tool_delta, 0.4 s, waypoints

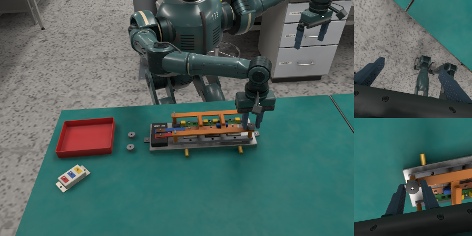R 211 688 723, 1 100 0, -100 1 -6, 31. L 479 583 1060, -1 100 0, -88 -1 -47, 110. Base. Camera 780, -3 67 74, 100 4 0

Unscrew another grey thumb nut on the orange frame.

R500500499500500514489 L501500500 B500500500
